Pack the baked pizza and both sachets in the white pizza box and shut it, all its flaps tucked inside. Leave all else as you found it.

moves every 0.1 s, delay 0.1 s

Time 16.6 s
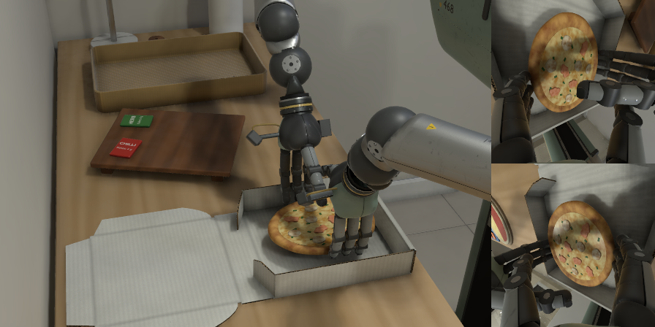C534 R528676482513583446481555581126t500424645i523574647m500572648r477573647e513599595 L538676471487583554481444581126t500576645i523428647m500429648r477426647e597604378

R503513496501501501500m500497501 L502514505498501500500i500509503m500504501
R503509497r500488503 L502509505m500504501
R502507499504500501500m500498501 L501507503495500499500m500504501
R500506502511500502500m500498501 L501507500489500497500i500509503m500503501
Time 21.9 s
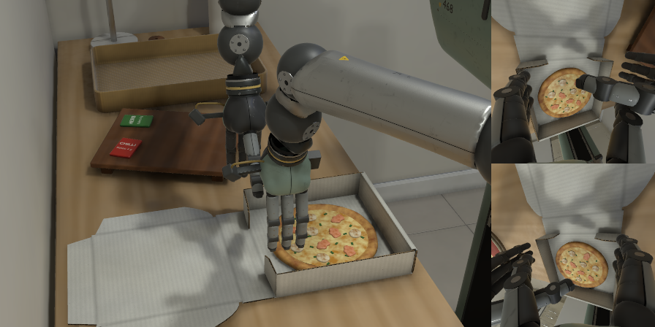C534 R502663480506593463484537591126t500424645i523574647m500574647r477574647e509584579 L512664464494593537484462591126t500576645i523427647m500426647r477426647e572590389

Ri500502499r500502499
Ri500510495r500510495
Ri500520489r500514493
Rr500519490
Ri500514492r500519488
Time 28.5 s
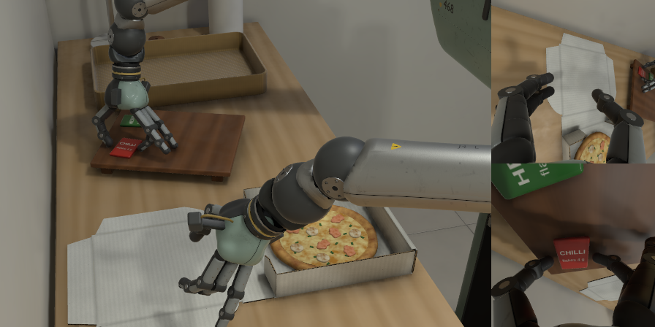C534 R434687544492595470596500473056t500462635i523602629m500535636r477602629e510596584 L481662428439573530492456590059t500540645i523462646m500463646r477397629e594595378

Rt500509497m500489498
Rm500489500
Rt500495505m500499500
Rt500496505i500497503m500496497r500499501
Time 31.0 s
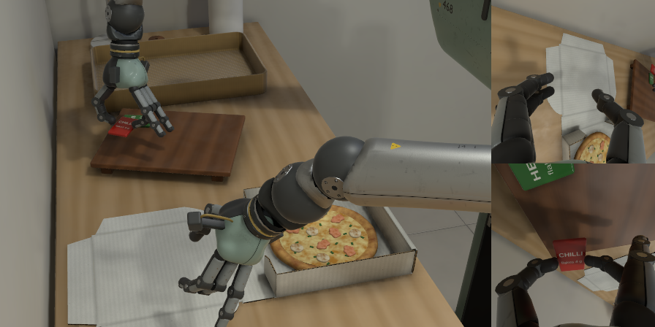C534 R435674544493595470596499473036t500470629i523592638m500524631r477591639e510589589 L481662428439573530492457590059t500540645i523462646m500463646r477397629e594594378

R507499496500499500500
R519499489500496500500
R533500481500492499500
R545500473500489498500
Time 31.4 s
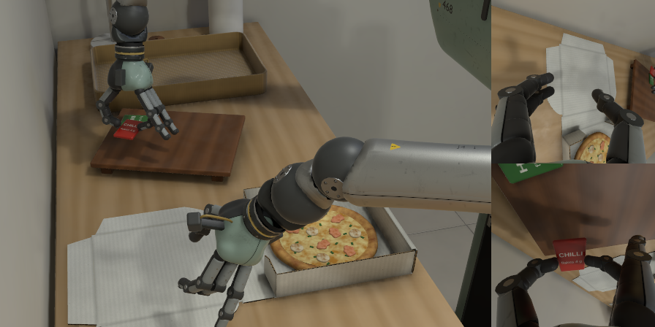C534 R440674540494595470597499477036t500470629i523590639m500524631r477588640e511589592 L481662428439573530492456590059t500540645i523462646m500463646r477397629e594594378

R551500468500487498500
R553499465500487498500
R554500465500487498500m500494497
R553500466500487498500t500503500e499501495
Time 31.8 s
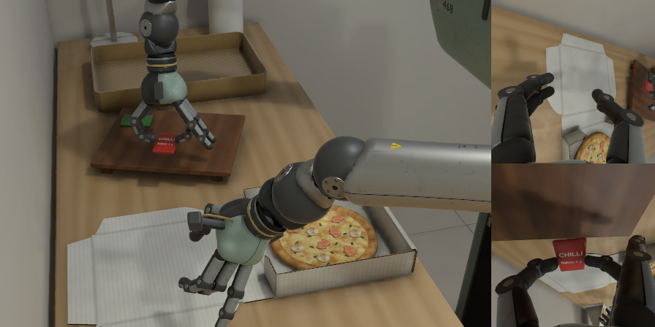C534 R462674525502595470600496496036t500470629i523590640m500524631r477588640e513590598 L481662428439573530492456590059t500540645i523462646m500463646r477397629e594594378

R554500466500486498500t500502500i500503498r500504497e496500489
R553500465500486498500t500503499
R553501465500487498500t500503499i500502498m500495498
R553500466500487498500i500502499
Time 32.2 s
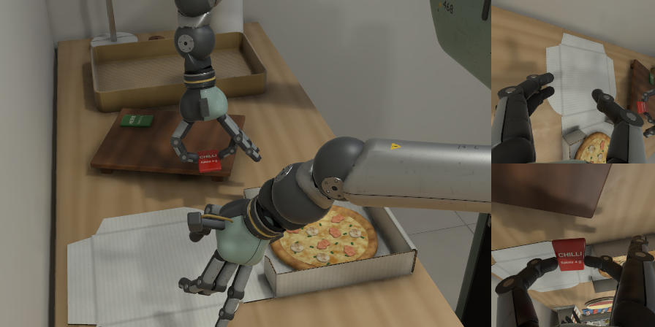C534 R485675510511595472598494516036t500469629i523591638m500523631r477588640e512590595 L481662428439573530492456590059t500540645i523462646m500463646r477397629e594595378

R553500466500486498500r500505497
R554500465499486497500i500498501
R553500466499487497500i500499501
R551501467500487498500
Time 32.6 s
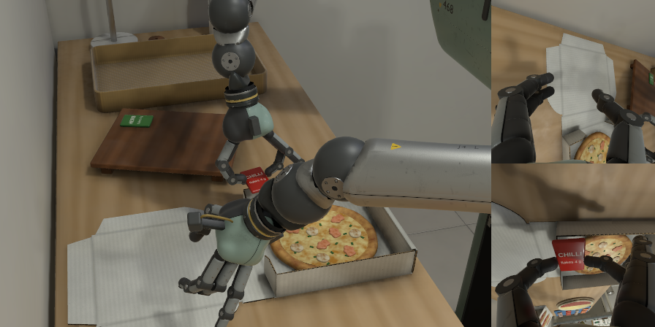C534 R508675494519595475593491536036t500469629i523591638m500523631r477592638e510593585 L481662428439573530492456590059t500540645i523462646m500463646r477397629e594595378

R543506472500489499500i500499500
R532516480500492499500i500502499
R518524490500496499500e502511482
R508529497i500499501
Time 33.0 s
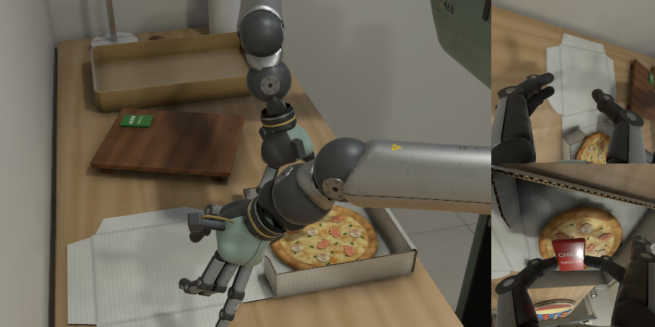C534 R525681483524595478587489549036t500469629i523591638m500523631r477593637e510596572 L481662428439573530492456590059t500540645i523462646m500463646r477397629e594595378

R502526501i500498501
R501518502i500499500
R500509501i500501499
R501504501i500498501
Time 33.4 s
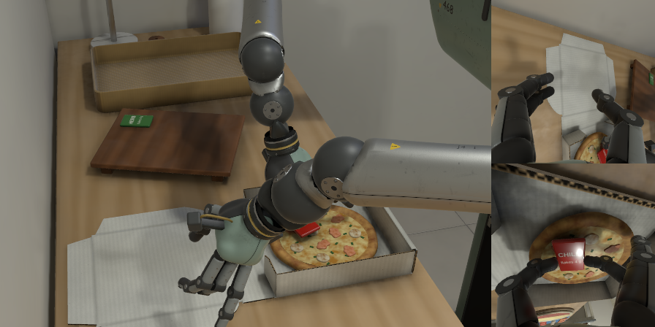C534 R526690482525594478586489549036t500469629i523590639m500523631r477593637e511601569 L481662428439573530492456590059t500540645i523462646m500463646r477397629e594595378

Ri500496502
hold
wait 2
R500499502
R499499502
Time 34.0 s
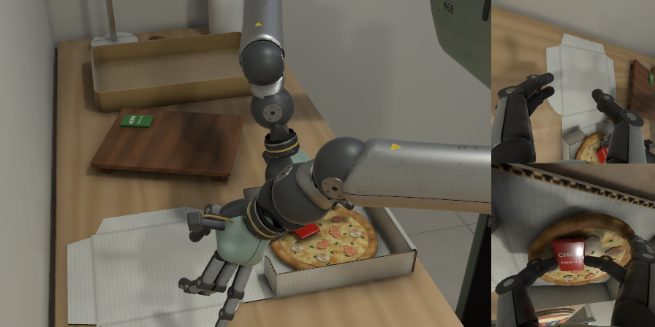C534 R526691482524594478586489549036t500469629i523587640m500523631r477593637e511602569 L481662428439573530492456590059t500540645i523462646m500463646r477397629e594595378

hold
hold
hold
Rt500502500m500497499
Rt500501500m500499500
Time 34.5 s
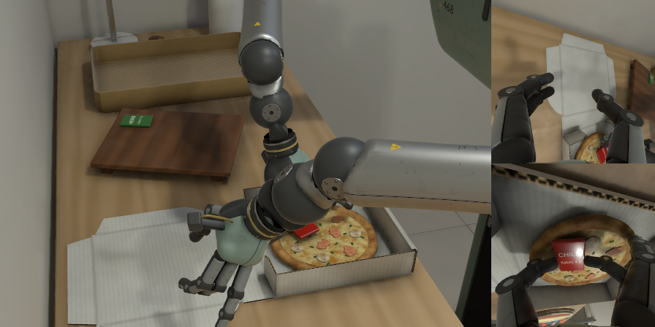C534 R525691482524594478586489549036t500469629i523587640m500523631r477593637e511602569 L481662428439573530492456590059t500540645i523462646m500463646r477397629e594595378

Rt500499500m500501500
hold
Rt500498500m500502500
Rt500498500i500501499m500502500
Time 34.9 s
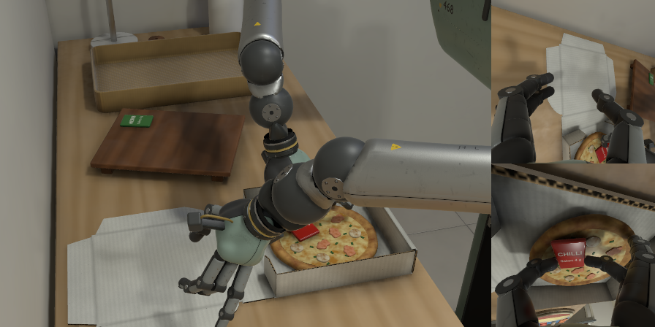C534 R525691482524594478586489549037t500468629i523587640m500523631r477593637e511602569 L481662428439573530492456590059t500540645i523462646m500463646r477397629e594595378

Rt500496501i500508495m500507500r500505496
Rt500493506i500512492m500510503r500507494
Rt500494506i500512492m500510505r500507494
Rt500497504i500508494r500506495
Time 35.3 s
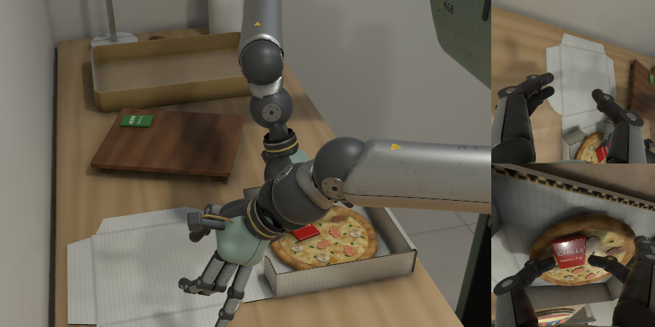C534 R525691482524594478586489549049t500464632i523595635m500531632r477597634e511602569 L481662428439573530492456590059t500540645i523462646m500463646r477397629e594595378

Ri500505496
hold
R500494501i500502498r500501499
R500485501
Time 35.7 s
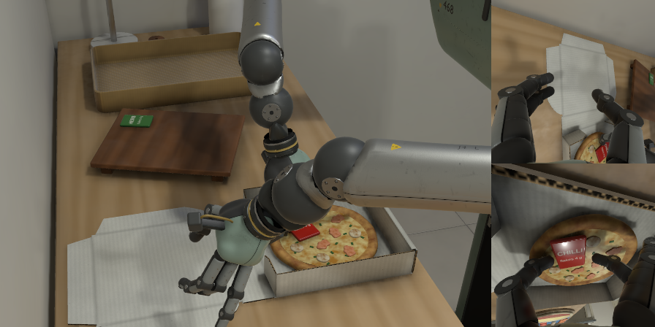C534 R525691482525594478586489549056t500462635i523602630m500536636r477602630e511602569 L481662428439573530492456590059t500540645i523462646m500463646r477397629e594595378

R500475502
R499467503500499501500t500500499
R492467510501497502500
R481476520502493504500r500502498e497469508
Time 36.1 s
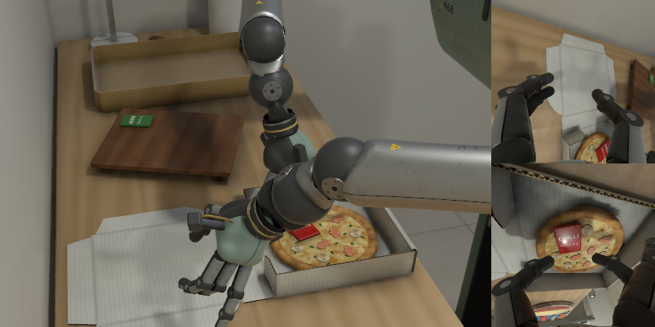C534 R524680483523595479586490550056t500462635i523602629m500536636r477601631e510597571 L481662428439573530492456590059t500540645i523462646m500463646r477397629e594595378

R470486531502490506500e496466513
R461493540503488507500
R458498544504487508500
R457498544504487509500
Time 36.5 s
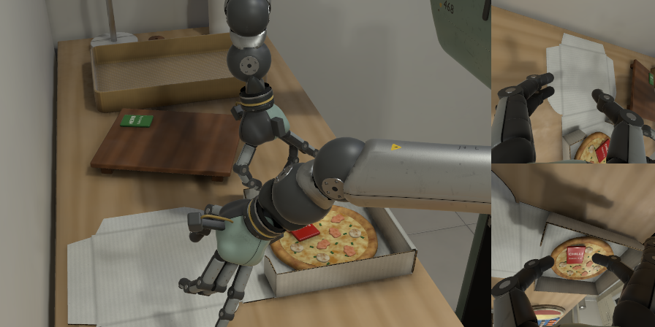C534 R510675498517598486578495563056t500462634i523602629m500536636r477601631e509584577 L481662428439573530492456590059t500540645i523462646m500463646r477397629e594594378

R458498544504486509500
R457499545504486509500
R458499544504487509500
R458499544504487509500
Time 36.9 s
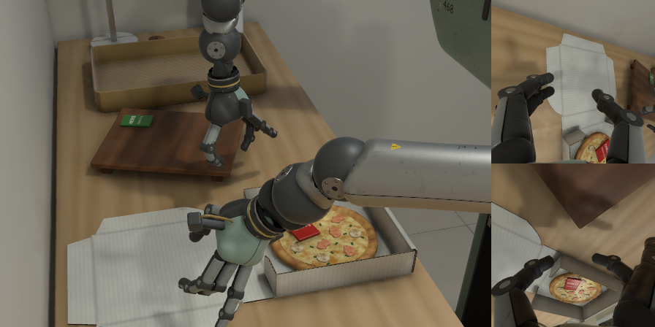C534 R491674517506600494563501577056t500462634i523602629m500536636r477601631e510579586 L481662428439573530492456590059t500540645i523462646m500463646r477397629e594594378

R457499545504486510500
R457499545504486510500e504490515
R457499545504486510500
R457499545504486509500
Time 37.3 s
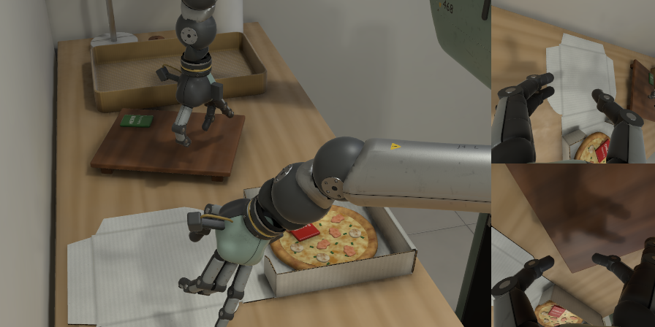C534 R471674536493600500546503589056t500462634i523602629m500536636r477601631e512575594 L481662428439573530492456590059t500540645i523462646m500463646r477397629e594594378

R458499545504487509500
R458499544504487510500
R458499545504486510500
R459499544504486509500
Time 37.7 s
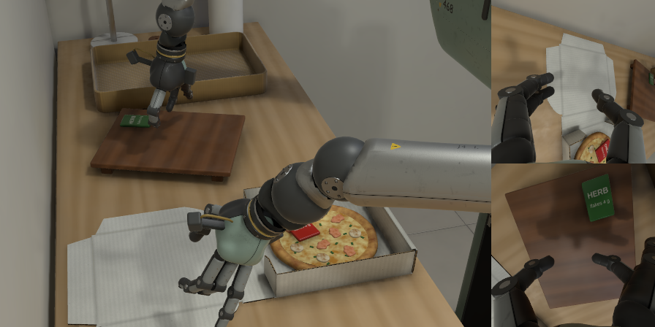C534 R452674556479598503526502597056t500462634i523602629m500536636r477601631e514573602 L481662428439573530492456590059t500540645i523462646m500463646r477397629e594594378

R462499540504488509500e504509513
R469499533503490508500
R480499522502493505500
R491499511
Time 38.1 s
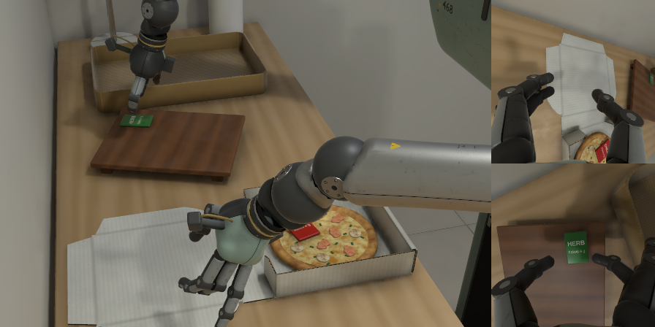C534 R437674572467594504509499600056t500462634i523602629m500536636r477601631e517575608 L481662428439573530492457590059t500540645i523462646m500463646r477397629e594595378

R499499501
hold
hold
hold
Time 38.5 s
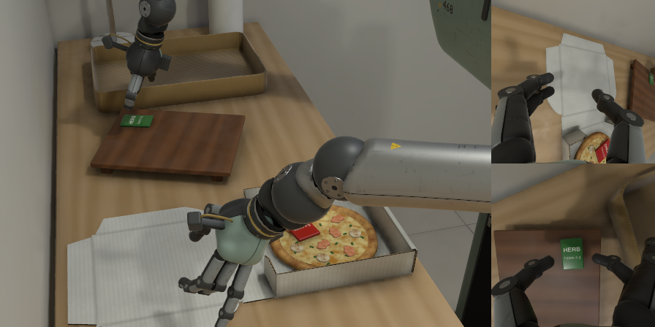C534 R435674573466594504508499600056t500462634i523602629m500536636r477601631e517575609 L481662428439573530492457590059t500540645i523462646m500463646r477397629e594595378

hold
R502500499
hold
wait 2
R502510501t500499502m500502503
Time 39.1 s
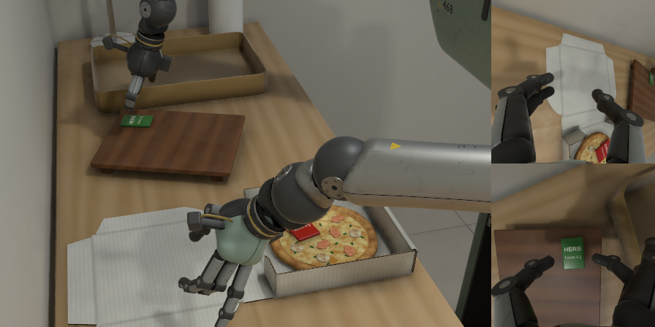C534 R435674573466594504508499600056t500462634i523602629m500536636r477601631e517576609 L481662428439573530492457590059t500540645i523462646m500463646r477397629e594595378

R503521501
R503524501
R502521500
R502517501
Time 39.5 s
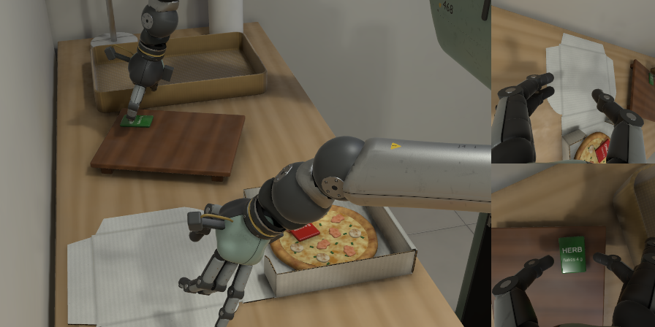C534 R436681573467594504508499600059t500461636i523602629m500538638r477601631e516579608 L481662428439573530492457590059t500540645i523462646m500463646r477397629e594595378

R501512501
R501506501
hold
hold
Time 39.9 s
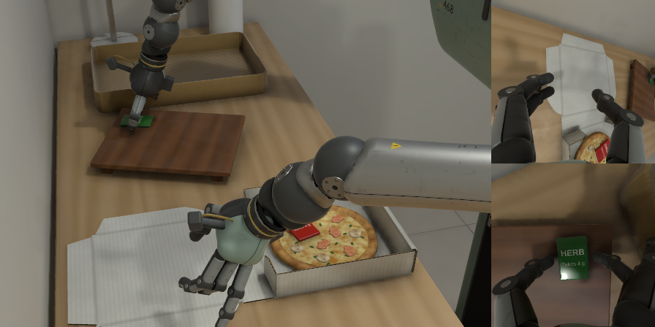C534 R436686573466594503508499600058t500462636i523602629m500538639r477601631e516582607 L482662428439573530492456590059t500540645i523462646m500463646r477397629e594595378

hold
Rt500503496m500497495r500502498
Rt500507494m500493492
Rt500510494m500491493
Rt500510496m500490496
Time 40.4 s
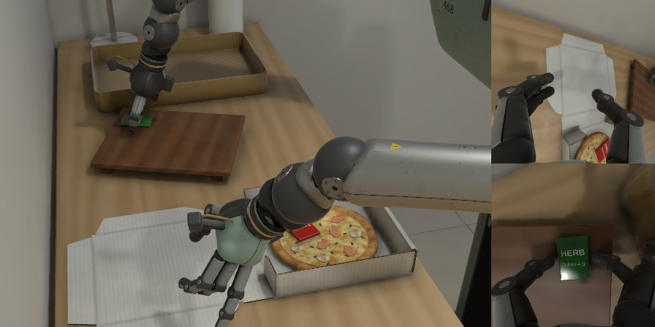C534 R436687573466594503508499600052t500464633i523602629m500534635r477601631e516583607 L481662428439573530492456590059t500540645i523462646m500463646r477397629e594595378

Rm500490499
Rt500500502m500499499
Rt500494505i500499501m500496498r500501499
Rt500496505i500495504m500494497r500499501
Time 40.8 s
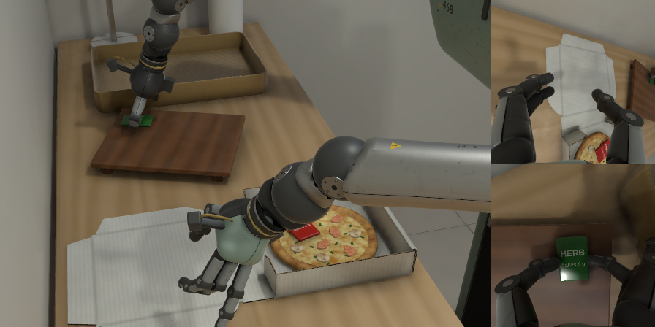C534 R436687573466594504508499600039t500471629i523602629m500528632r477600631e516583607 L481662428439573530492457590059t500540645i523462646m500463646r477397629e594595378

Rt500497503i500494505m500496498r500496503
R501499500t500506495i500494505m500491499r500496504
R501496500t500507494i500494505r500495504
R501492500t500507494i500493505m500492499r500495504
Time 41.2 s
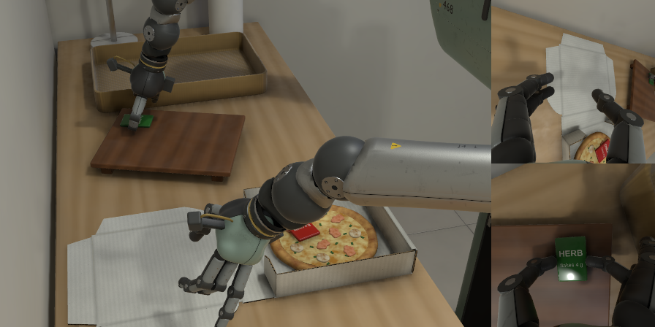C534 R436687573466594504508499600040t500467633i523597633m500525630r477597634e516583607 L481662428439573530492457590059t500540645i523462646m500463646r477397629e594595378

R501486500i500493505m500491497r500496503
R502480501i500493504m500490496r500497502
R501476501t500503498i500493504m500493497r500498502
R501474500t500502499m500495498r500500499
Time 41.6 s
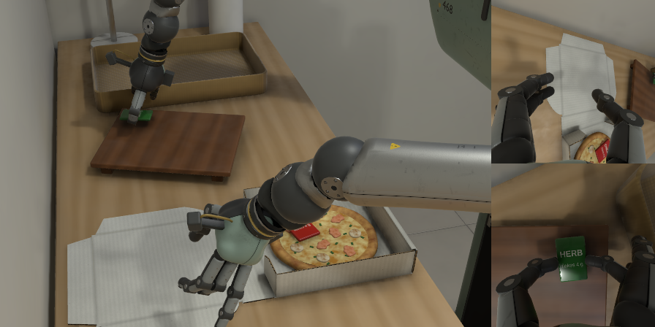C534 R436682573466594504508499600037t500470629i523590639m500524632r477592638e516580608 L481662428439573530492457590059t500540645i523462646m500463646r477397629e594595378

R501480500m500495498r500502498
R501491500r500501499
Ri500501500r500496502
R501499500
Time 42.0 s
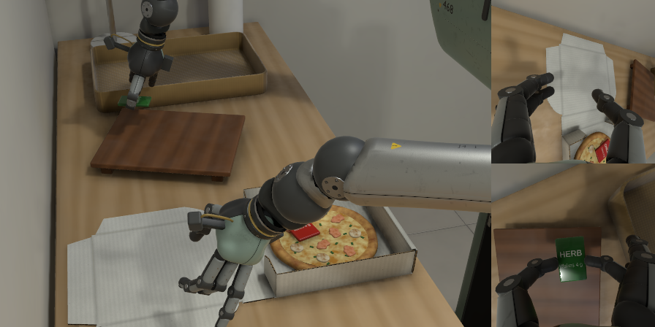C534 R436674573466594504508499600036t500470629i523585641m500524631r477591638e517576610 L481662428439573530492457590059t500540645i523462646m500463646r477397629e594595378

hold
R507499496500499500500
R517499487500496501500
R529499477500493501500
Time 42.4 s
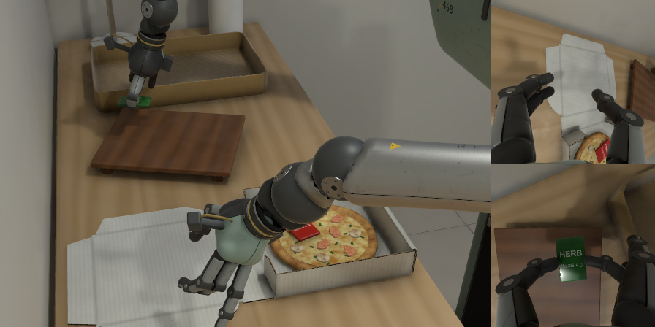C534 R437674572466594504507499600036t500469629i523586641m500524631r477587640e517576610 L481662428439573530492457590059t500540645i523462646m500463646r477397629e594595378

R539500469501490500500
R544500464501488500500
R546500462501488500500
R547500461501488500500i500500499m500495498
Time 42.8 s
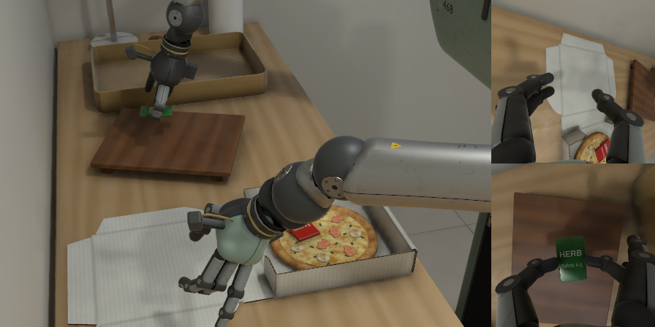C534 R452674559465594500493497600036t500469629i523586641m500524631r477587640e519574613 L481662428439573530492457590059t500540645i523462646m500463646r477397629e594595378

R546500462501488501500
R547500462501487500500
R547500462501488500500
R546500462501488500500
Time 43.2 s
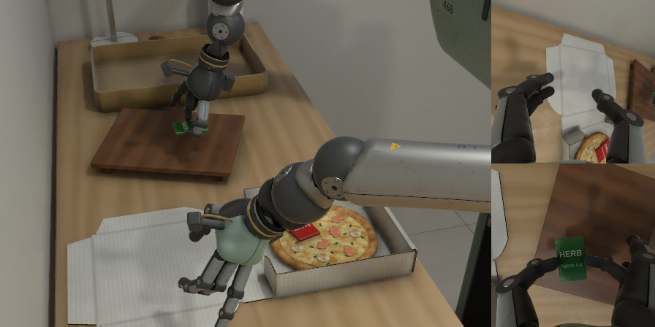C534 R472675542465593495475495597036t500469629i523586641m500524631r477587640e517573609 L481662428439573530492456590059t500540645i523462646m500463646r477397629e594595378

R546500462501488500500
R546500462501488500500
R546500462501488500500e491496463
R547500461501487500500
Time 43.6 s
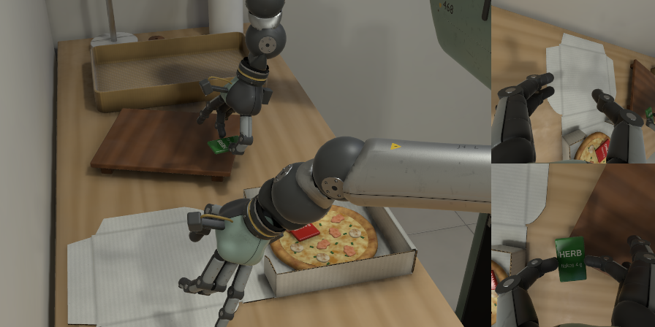C534 R492675525465593491458493591036t500469629i523586640m500523631r477587640e513573597 L481662428439573530492456590059t500540645i523462646m500463646r477397629e594595378

R547499462501487501500
R547499462501488500500
R546500463501488500500
R547500462500488500500
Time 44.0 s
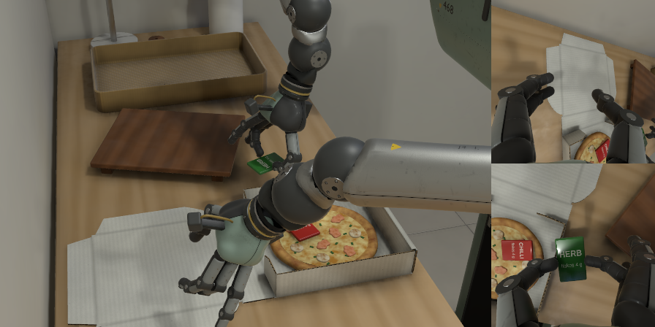C534 R512675508467593486442492581036t500469629i523586640m500523631r477587640e510572577 L481662428439573530492456590059t500540645i523462646m500463646r477397629e594595378

R547500462500488500500
R545501463501488501500
R543502465501488501500e515497446
R535509472500491500500e516499455
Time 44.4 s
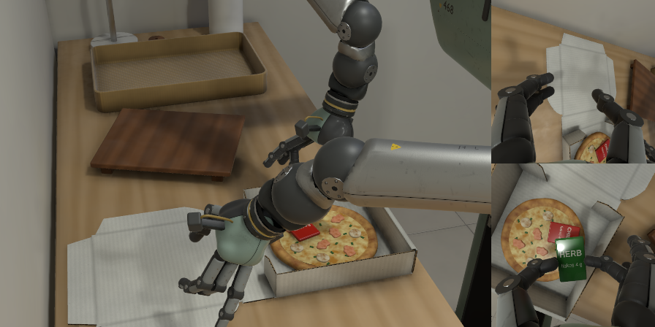C534 R532676490469593481428490569036t500469629i523586640m500523631r477587640e512574553 L481662428439573530492456590059t500540645i523462646m500463646r477397629e594595378

R522519483500494500500e510511472
R512526493e504523485
R504527499500499500500e501524492
R501523501e500519496
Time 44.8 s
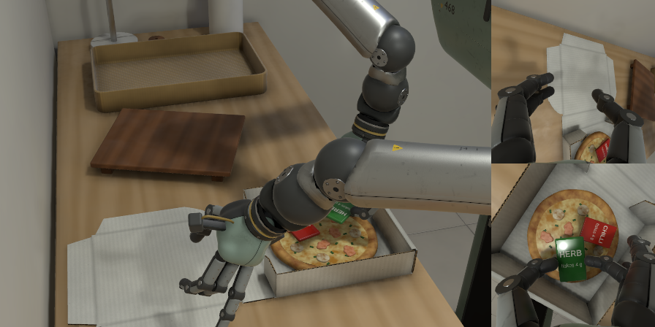C534 R543683481471593479422489561036t500469629i523586640m500523631r477587640e517578538 L482662428439573530492456590059t500540645i523462646m500463646r477397629e594595378

R501516501e500512498
R501508501
R501502501t500502500m500495497
hold
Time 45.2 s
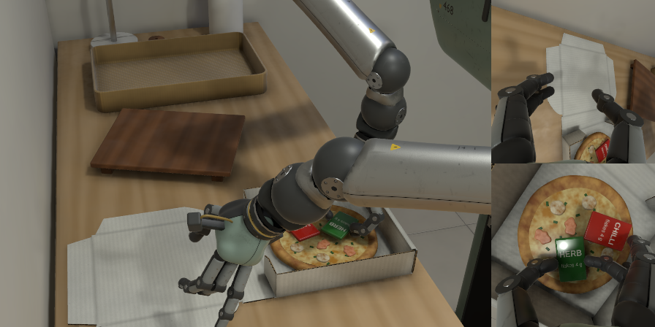C534 R543691481471593479422489561036t500469629i523586640m500523631r477587640e517583537 L481662428439573530492456590059t500540645i523462646m500463646r477397629e594595378

hold
hold
hold
hold
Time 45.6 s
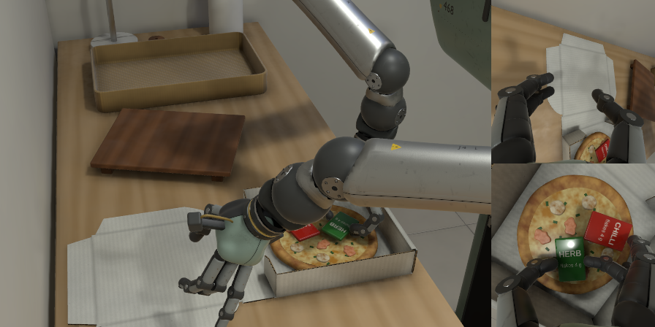C534 R543691481471593479422489561036t500469630i523586640m500523630r477587640e517583537 L481662428439573530492456590059t500540645i523462646m500463646r477397629e594595378

R501499502
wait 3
Rt500501499m500498499
Rt500499500m500499500
Rm500501500
Rt500499500
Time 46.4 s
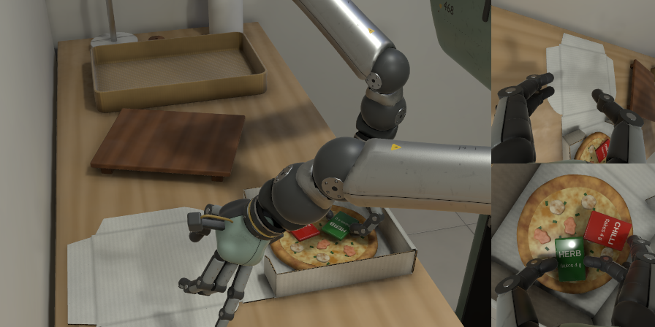C534 R543691481471593479422489561036t500468629i523586640m500522630r477587640e517583537 L481662428439573530492456590059t500540645i523462646m500463646r477397629e594595378

Rt500498500m500502500
Ri500503498m500504500r500503498
Rt500496502i500509495m500508500r500509494
Rt500493507i500510494m500511505r500512492
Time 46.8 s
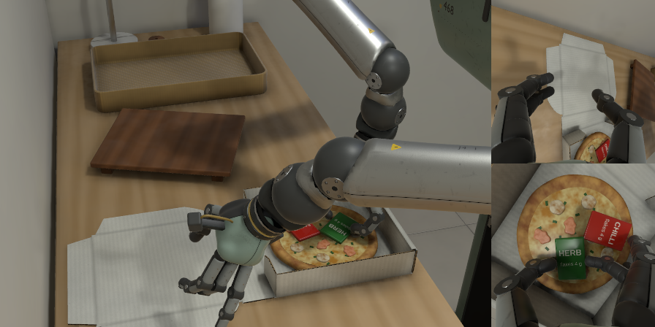C534 R543691481471593479422489561041t500467629i523587640m500525630r477588640e517583537 L481662428439573530492456590059t500540645i523462646m500463646r477397629e594595378

Rt500495506i500509494m500509506r500512492
Rt500498503i500508494m500506505
Ri500506495r500504496
Ri500505496r500502498
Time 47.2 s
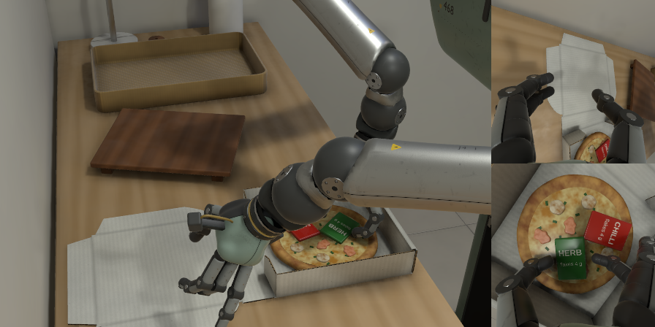C534 R543691481471593479422489561056t500462635i523600632m500536636r477601631e517583537 L481662428439573530492456590059t500540645i523462646m500463646r477397629e594595378

R500495501
R500487501i500503498
R501473501i500501499
R501459501
